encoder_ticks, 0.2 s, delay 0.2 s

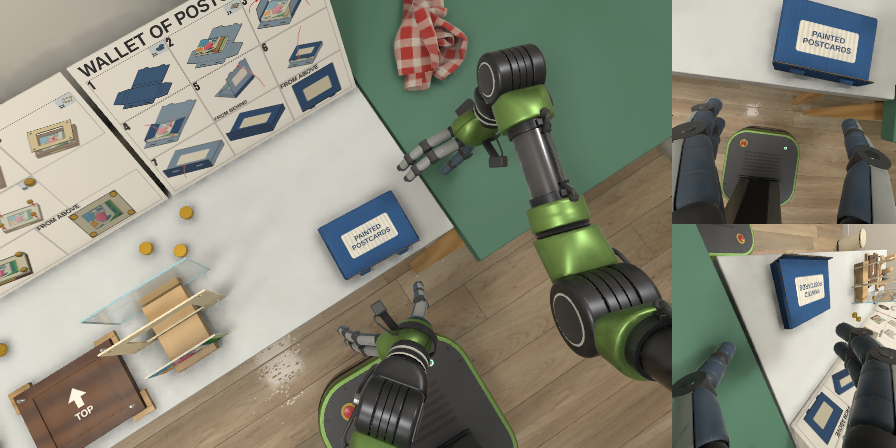R joints 15 18 74 3 -102 -102, 536 -241 74, -7 71 -70, 14 70 70, 111, tips 0 -65 146, 12 64 147, -12 64 147. L joints -47 -20 114 13 -46 127, 359 -38 72, 45 -1 -89, 6 -100 5, 126, tips 0 75 145, 12 -74 147, -12 -74 147. Torso joints 705. Base. Camera 386 35 944, 17 -9 -98, -50 -87 0
2219,2257,2892,2084,889,893,111,0,-65,146,12,64,147,-12,64,147,1512,1823,3344,2192,1523,3490,126,0,75,145,12,-74,147,-12,-74,147,705,0,0,2048

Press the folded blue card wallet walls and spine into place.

done
